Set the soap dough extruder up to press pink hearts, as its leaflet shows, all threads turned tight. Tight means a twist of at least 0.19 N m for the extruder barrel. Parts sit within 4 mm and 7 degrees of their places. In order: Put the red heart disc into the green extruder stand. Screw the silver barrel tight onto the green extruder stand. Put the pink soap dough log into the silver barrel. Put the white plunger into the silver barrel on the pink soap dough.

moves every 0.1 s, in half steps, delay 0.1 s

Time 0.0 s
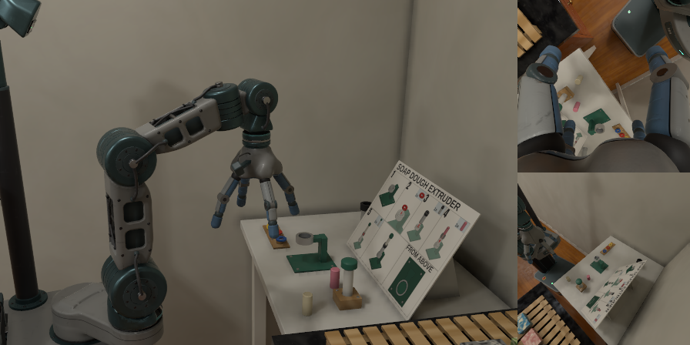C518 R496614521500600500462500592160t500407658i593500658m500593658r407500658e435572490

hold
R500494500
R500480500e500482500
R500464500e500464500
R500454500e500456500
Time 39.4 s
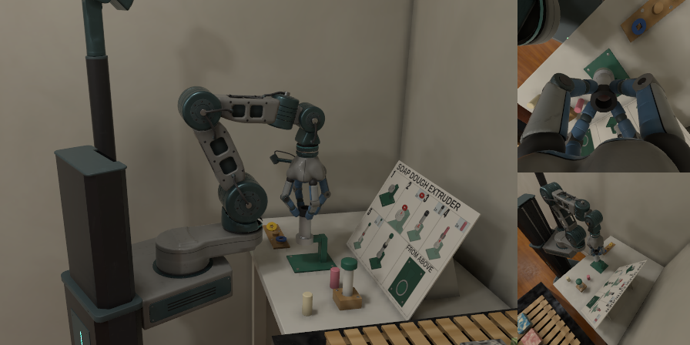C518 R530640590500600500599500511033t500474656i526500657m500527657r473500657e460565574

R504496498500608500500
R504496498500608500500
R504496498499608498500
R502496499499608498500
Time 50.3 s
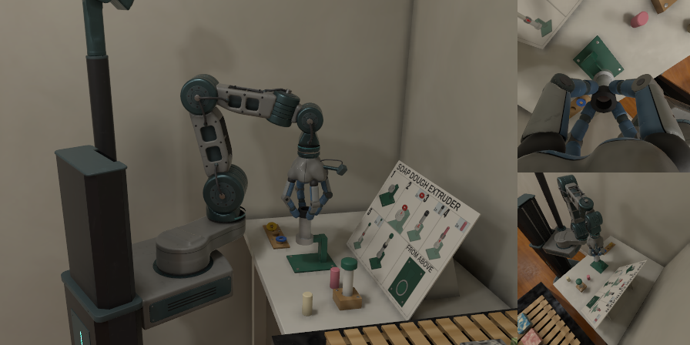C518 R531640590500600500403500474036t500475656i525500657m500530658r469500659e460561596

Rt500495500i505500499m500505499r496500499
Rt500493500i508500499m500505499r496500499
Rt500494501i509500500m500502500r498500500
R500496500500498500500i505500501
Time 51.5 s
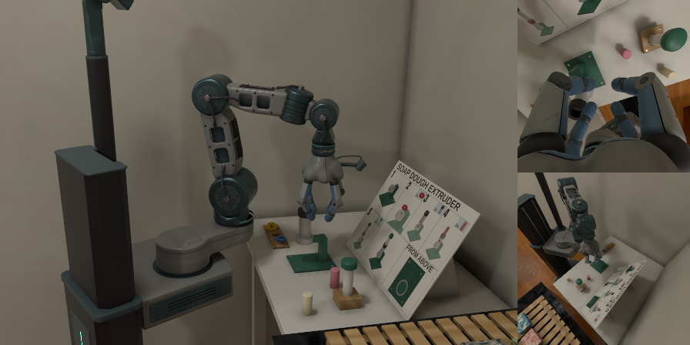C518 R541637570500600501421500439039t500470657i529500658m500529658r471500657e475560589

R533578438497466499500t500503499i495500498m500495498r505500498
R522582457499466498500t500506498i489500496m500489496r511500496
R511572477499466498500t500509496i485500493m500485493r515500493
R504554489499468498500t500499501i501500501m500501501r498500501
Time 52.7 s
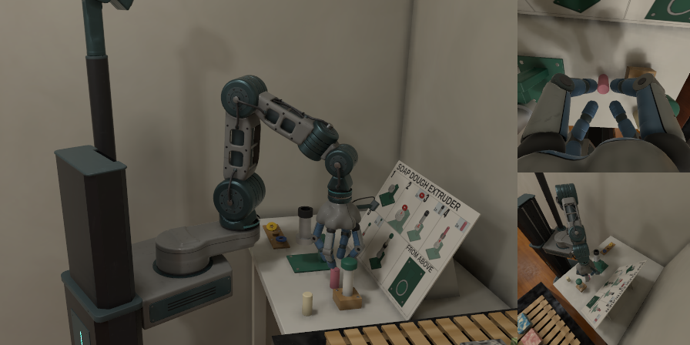C518 R547662558500600500449500414036t500473658i527500658m500527658r473500657e490560580

R500538500t500506500i494500500m500493500r506500500
R500524500t500503499i498500499m500497499r502500499
R498510501t500504498i493500497m500493497r507500497
Rt500505500i495500500m500495500r505500500
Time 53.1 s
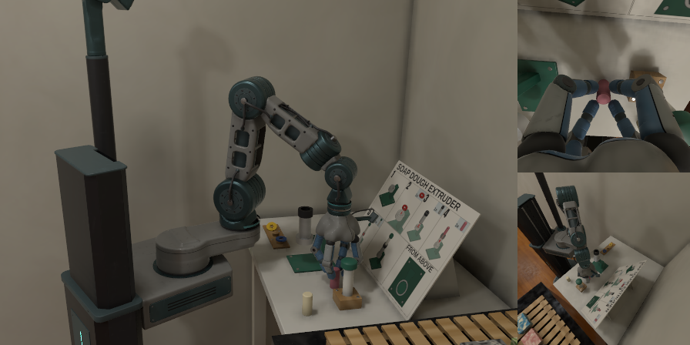C518 R547668558500600500449500414028t500477657i524500657m500523657r476500657e493560579

R500500500t500503501i497500501m500497501r503500501
Rt500503501i498500501m500498501r502500501
Rt500498500i496500500m500502500r498500500
R500498500r498500500
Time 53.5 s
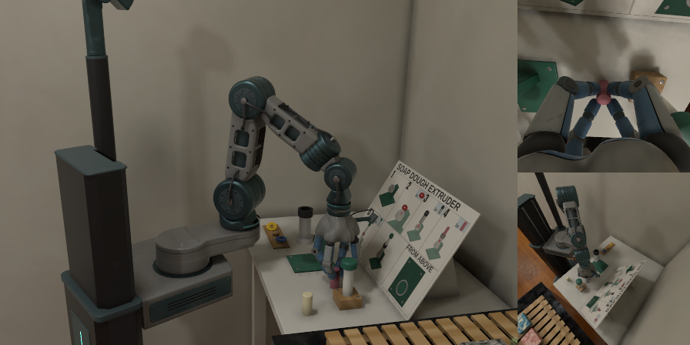C518 R547668558500600500449500414022t500480658i520500657m500520658r479500657e493560579

R498480501t500504498i497500498m500494498r505500498
R497456504t500508497i493500496m500489496r511500496
R493432512t500509496i490500494m500486494r514500494
R489414523t500507497
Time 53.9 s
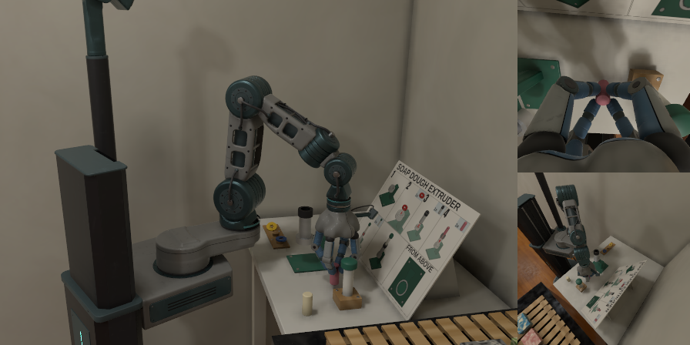C518 R547662558500600500449500414019t500481657i518500656m500519657r479500657e487559581

R482406537t500507497
R476408547i491500496
R471412556e437508521
R467416562
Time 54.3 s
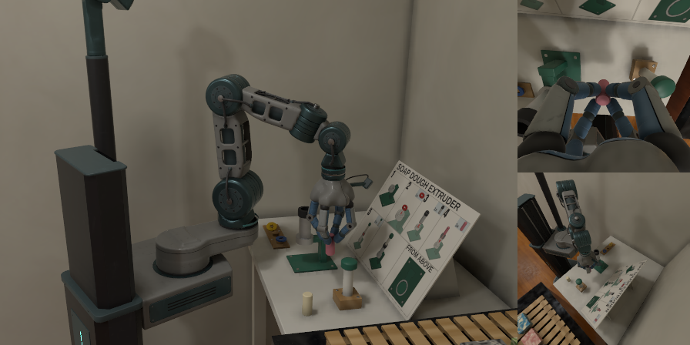C518 R542642567501600500449500414019t500481656i518500656m500519657r480500657e473560588

R465420565
R464424568
R464432570
R465448567
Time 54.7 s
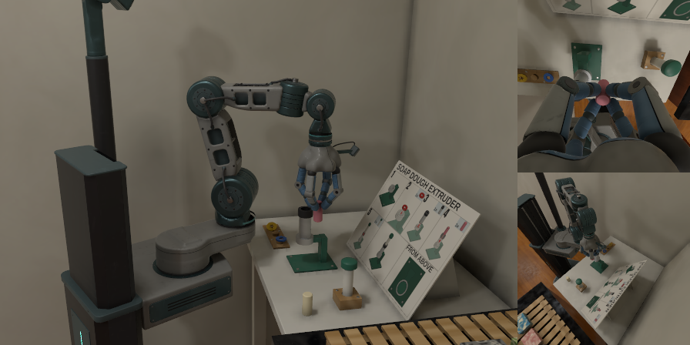C518 R535625581501600500449500414019t500481656i518500656m500519657r480500657e462562591

R474480552
R484510532
R493516514
hold
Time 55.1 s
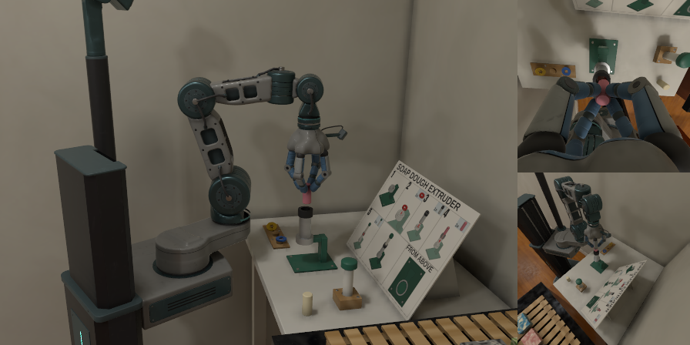C518 R530623590500600500449500414019t500481656i518500656m500519657r480500657e458563592

hold
hold
R499508498
R499516498
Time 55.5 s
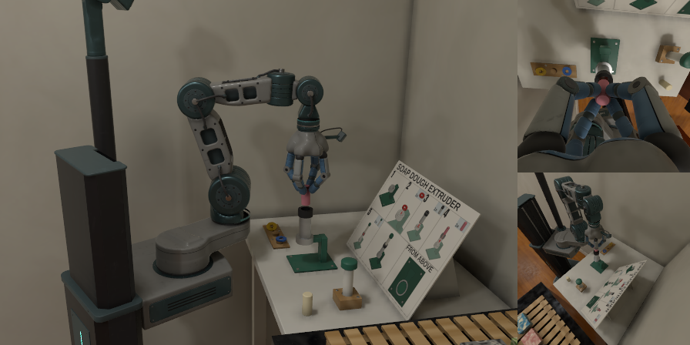C518 R530623590500600500449500414019t500481656i518500656m500519657r480500657e458563592

R499520498
R500520500
R500526500
R502532499
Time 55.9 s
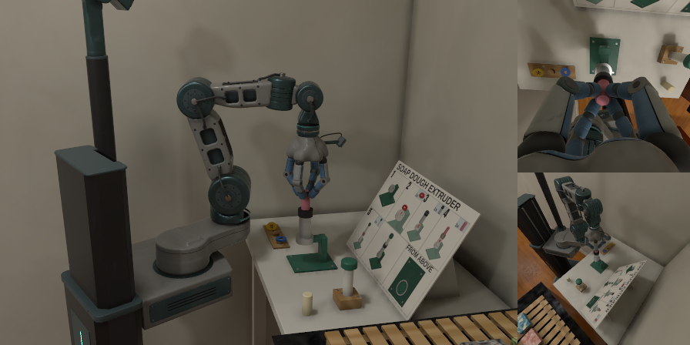C518 R530628590500600500449500414019t500481656i518500656m500519657r480500657e458563592

R502534499
R502532499t500505498i494500497m501491496r509500496
R500520500t500502499i498500499m500497499r503500499
R500508500t500499500i501500500m500501500r499500500
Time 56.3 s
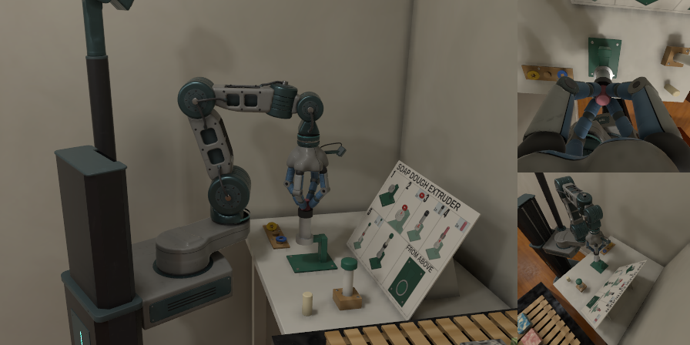C518 R530635590500600500449500414019t500481656i518500656m500519657r480500657e458562592

R500502500t500497500i503500500m500503500r497500500
Rt500496500i504500500m500504500r496500500
hold
hold
